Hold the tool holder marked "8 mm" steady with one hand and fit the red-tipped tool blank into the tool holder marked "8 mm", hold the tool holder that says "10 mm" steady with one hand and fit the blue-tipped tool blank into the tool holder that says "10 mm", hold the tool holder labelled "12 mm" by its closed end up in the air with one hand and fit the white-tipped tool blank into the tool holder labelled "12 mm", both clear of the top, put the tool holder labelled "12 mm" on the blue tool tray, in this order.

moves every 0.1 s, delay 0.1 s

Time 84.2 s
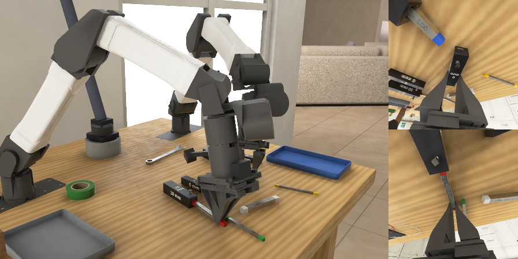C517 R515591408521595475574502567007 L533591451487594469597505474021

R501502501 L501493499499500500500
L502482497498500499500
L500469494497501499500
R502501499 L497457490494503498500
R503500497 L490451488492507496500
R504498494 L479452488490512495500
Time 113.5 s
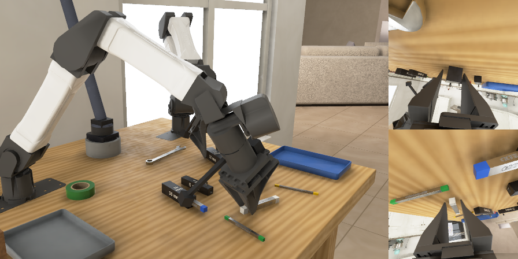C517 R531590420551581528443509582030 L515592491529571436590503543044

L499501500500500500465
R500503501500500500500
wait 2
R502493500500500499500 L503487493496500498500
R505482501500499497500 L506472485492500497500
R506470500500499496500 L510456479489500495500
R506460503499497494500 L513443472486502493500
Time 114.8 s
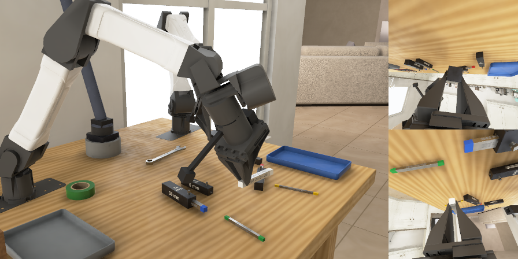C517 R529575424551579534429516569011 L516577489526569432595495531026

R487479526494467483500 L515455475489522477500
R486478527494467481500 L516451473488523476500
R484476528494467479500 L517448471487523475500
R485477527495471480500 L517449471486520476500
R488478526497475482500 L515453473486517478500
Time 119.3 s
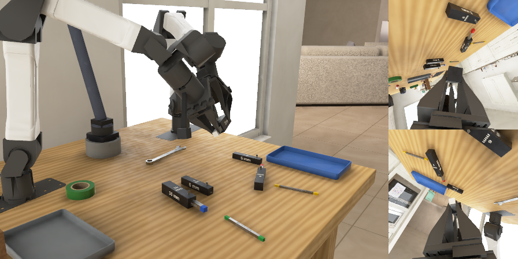C517 R517559463559567545420557518011 L521565483511561422586454476026

R506471545511487490500 L502447467477508492500
R506473542510488491500 L502448467478507492500
R505478528507492493500 L503454472481505493500
R504484515504496495500 L506460477484503493500
R504486509502498495500 L507462479485502493500
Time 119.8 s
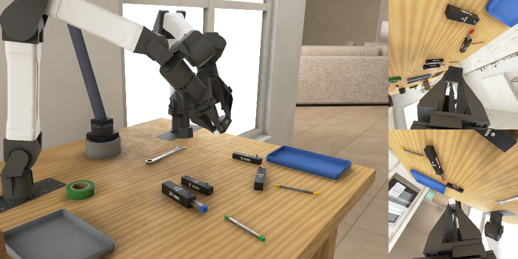C517 R518559464559567545420557519011 L521565484512561422586454477026

R504487506502499496500 L508463480486502493500
R505488506502499496500 L507464479
hold
hold
R504488506502499496525 L508465480
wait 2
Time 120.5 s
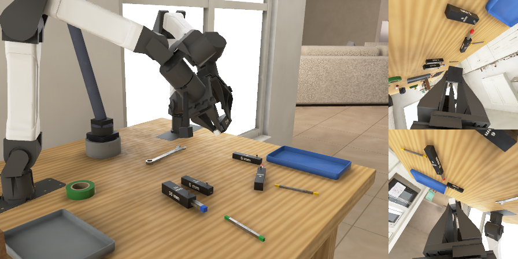C517 R518559464559567545420557519013 L522565484512561422586454477026

hold
R502490501501500497500 L508462478485502493500
R498490493500500498500 L509459477483501492500
R490489486499501500500 L512458476483500492500
R481487482 L518459476483497493500
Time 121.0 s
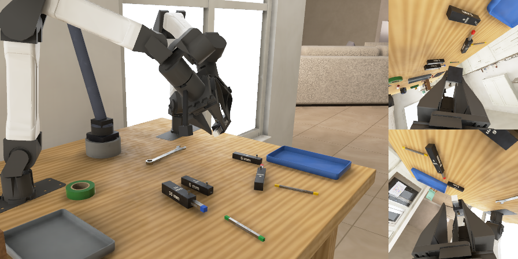C517 R517557463560566545421558519036 L521565484511562422586455476026

R473485482500500502503 L524460475483493496500
R466483483 L534459473483487498500
R466485487 L543459473482482499500
R471490492 L550460473481479500500
R480496496 L555463475481477501500
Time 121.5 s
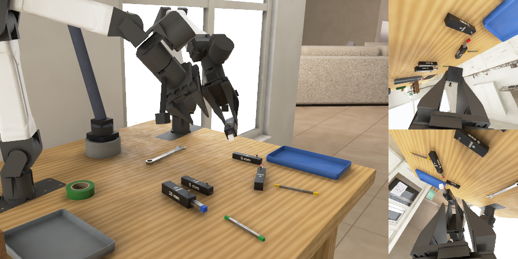C517 R505549455559567544420557519039 L528567483519565426593463492026

R490499498 L557466476482476501500
R496500498 L558468478482475500500
L559469481481475500500
L561470484481475499500
L565471486481474498500
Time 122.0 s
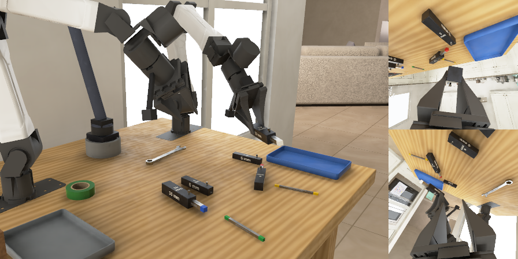C517 R500548454559568544420557519039 L547572484537567436592481533026

L567473487481474497500
L566475489481475496500
L560479490482478494500
L551484490484483493500
L541489489486489491500
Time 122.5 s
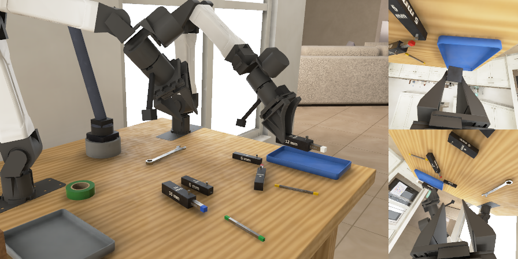C517 R500548454559568544420557519039 L567579488552570451571498571026

L531492487488494490500
R499501500 L523495487490498490500
L515498490493500493500
L512497493495500494500
L505503497498500498500
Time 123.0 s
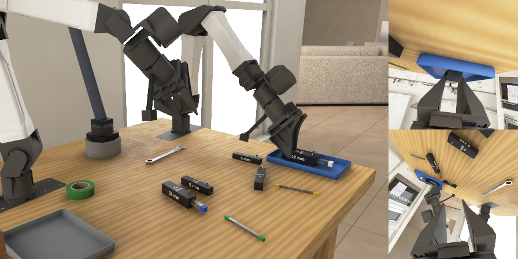C517 R500548454559568544420557519039 L571591490553572455563502578026

L503506499499500499500
L503506499
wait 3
L502506499500500500518
hold
L503506500
hold
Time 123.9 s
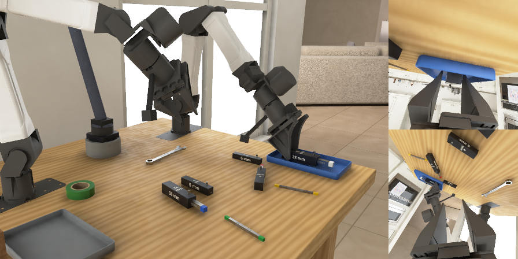C517 R500548454559568544420557519039 L571592490553572455563502578044

L502499500499500499500
L502492500
L501482501
L500470502
L497460504
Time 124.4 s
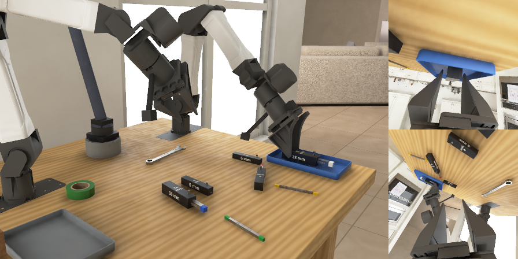C517 R500548454559568544420557519039 L572588491553571455563502578044

L491455508500499499500
L484456513
L479460518
L479470517500500501500
L484481512
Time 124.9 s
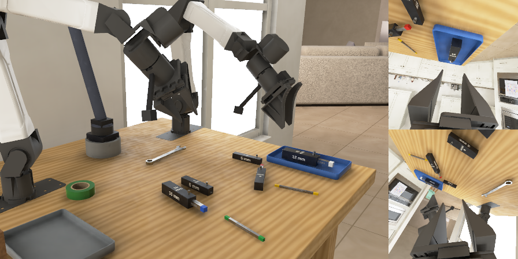C517 R500548454559568544420557519039 L565569496555571455562502578044

L491489507
L496494503
hold
hold
hold
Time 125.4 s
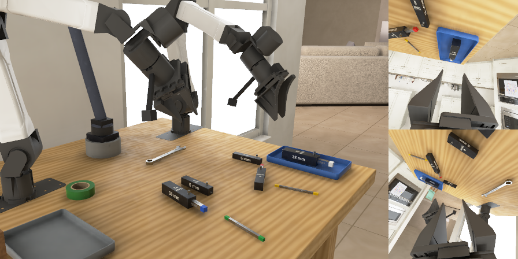C517 R500548454559568544420557519039 L562565498554572455562502578044

hold
hold
hold
hold
hold
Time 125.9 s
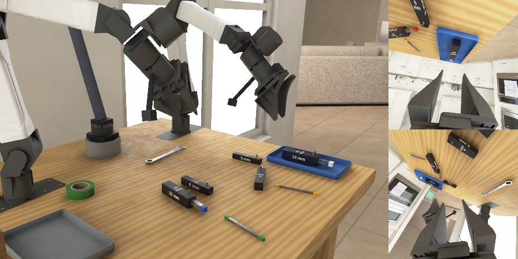C517 R500548454559568544420557519039 L562565499554572455562502578044

done
